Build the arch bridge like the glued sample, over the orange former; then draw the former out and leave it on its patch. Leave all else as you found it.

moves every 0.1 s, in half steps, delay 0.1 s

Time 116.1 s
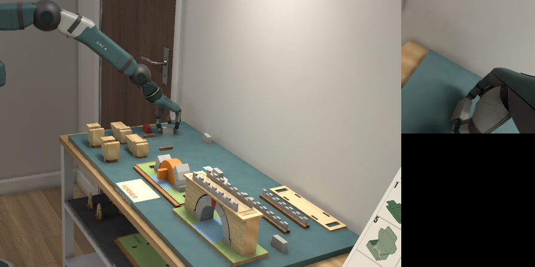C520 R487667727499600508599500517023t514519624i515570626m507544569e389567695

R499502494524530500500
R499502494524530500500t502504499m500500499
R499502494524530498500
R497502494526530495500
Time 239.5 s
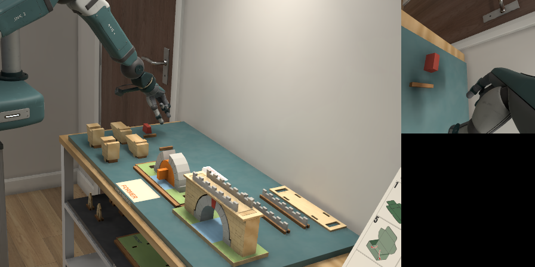C520 R485650708543590488529499596038t515511625i515583625m506544574e413538644

B500500491
R498498502 B503500498
B509500501
R502500498 B518500501
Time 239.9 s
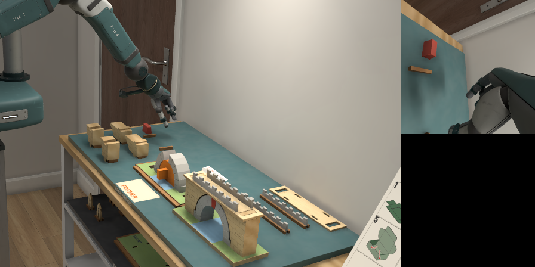C520 R489650703542590486532499595038t515511625i515583625m506544574e414538641

B527500501
B536500500
B543500500
B549500500
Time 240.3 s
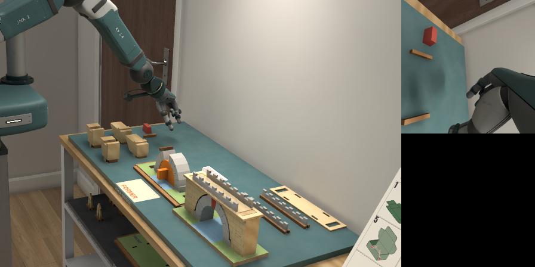C520 R495650694542590486532499595038t515511625i515583625m506544574e420538632

B555500500
B560500500
B564500501
B567500501
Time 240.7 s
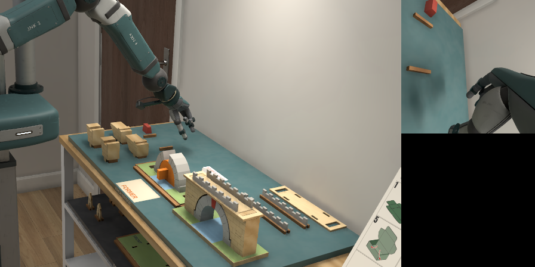C520 R507650674542590486532499595038t515511625i515583625m506544574e432538612

B569500500
B570500500
B569500500
B568500500
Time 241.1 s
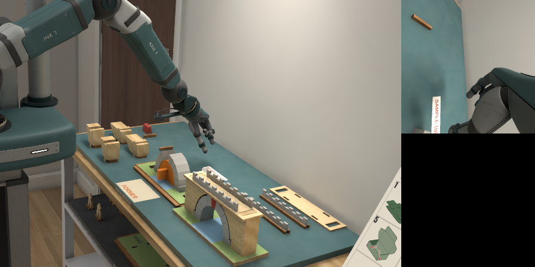C520 R523650648542590487532499595038t515511625i515583625m506544574e448538587

B565500500
B561500500
B557500500
B551500500
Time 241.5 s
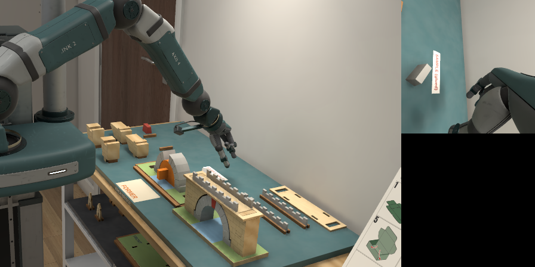C520 R538650624542590487532499595038t515511625i515583625m506544574e463538562

B545500501
B538500501
B530500500
B521500500
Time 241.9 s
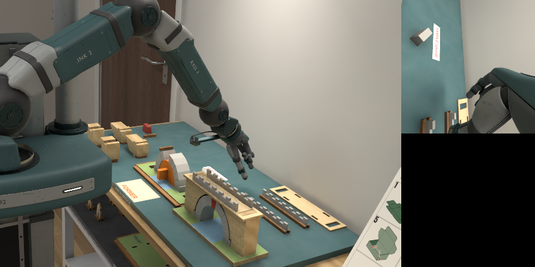C520 R548650607542590487532499595038t515511625i515583625m506544574e474538545

B513500500
B505500501
B501500510
B500500527
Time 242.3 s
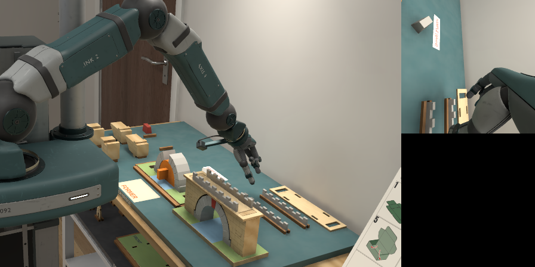C520 R552650602542590487532499595038t515511625i515583625m506544574e477538540

R498498502 B500500545
R498498502 B500500557
R498500502 B500500563
R498500500 B500500565
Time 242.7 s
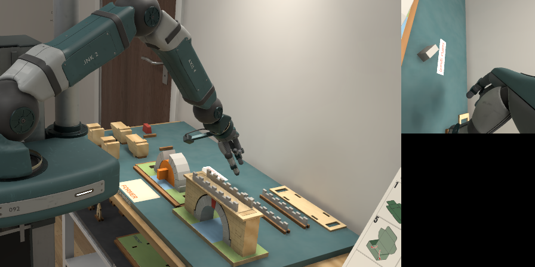C520 R539650618544590492520499598038t515511625i515583625m506544574e472538547

B500500560
R500498500500500500500 B500500551
R502500498 B500500536
B500500519
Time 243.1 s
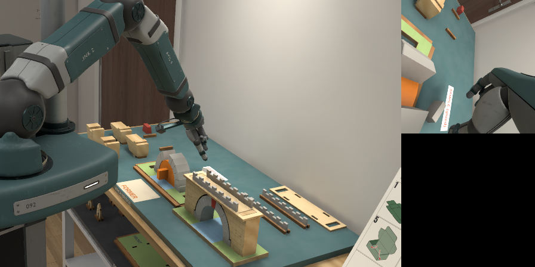C520 R515650639544590500502499600038t515511625i515583625m506544574e463538557

R502500498
hold
hold
hold
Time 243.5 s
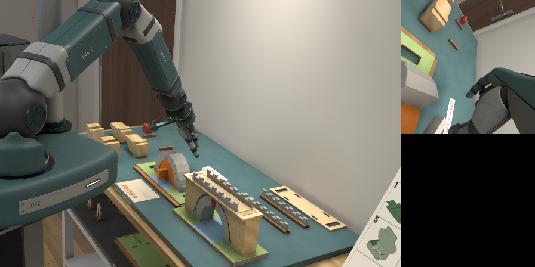C520 R511650642544590501499499600038t515511625i515583625m506544574e461538559

R500502498
R501514486
R503528473498502498500
R508534474
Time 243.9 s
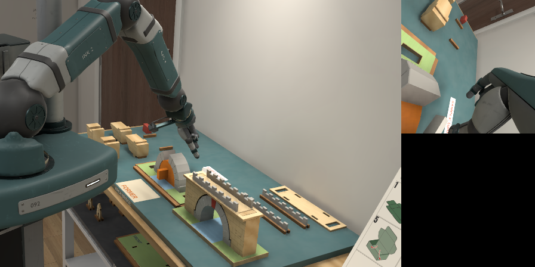C520 R511651641545590501499499600038t515511625i515583625m506544574e462538559

R512532486
R507520493
hold
hold
